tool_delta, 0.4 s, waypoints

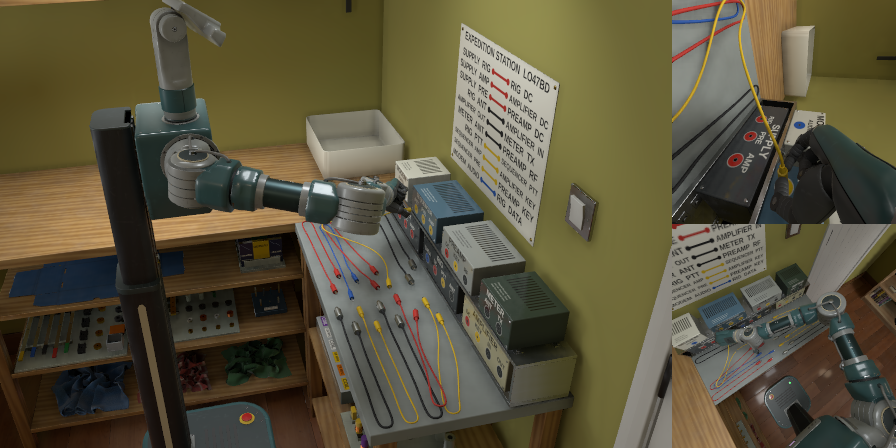R 183 897 1588, 75 63 23, -26 -4 97, 1, tips 18 35 107, 18 58 109, 7 45 63, -10 42 56, -22 42 51. Base. Camera 1031, -1 51 86, 100 1 0

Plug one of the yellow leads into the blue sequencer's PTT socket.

R493501509500500500499t501513492i503485491m500500500r500500500l500500500 B500500500
